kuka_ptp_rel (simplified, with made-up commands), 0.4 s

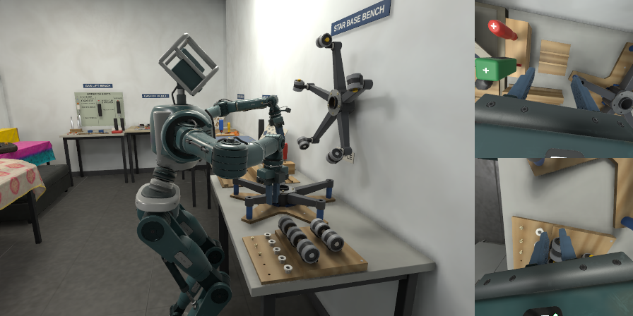R joints 82 75 -85 130 -94 88 -61, 338 -285 122, 1 0 -100, 90 44 1, 20. L joints 106 52 -95 84 -89 84 -151, 569 320 249, 27 -1 -96, -5 -100 0, 66. Torso joints 343. Base. Camera 53 -1190 500, 17 96 -23, 99 -17 0

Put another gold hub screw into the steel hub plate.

R: PTP_REL {A1 -3.08, A2 22.49, A3 0.58, A4 1.95, A5 1.03, A6 -4.34, A7 -39.47}
L: PTP_REL {A1 -0.03, A2 -0.03, A3 -0.01, A4 -0.08, A5 0.01, A6 -0.02, A7 -0.04}
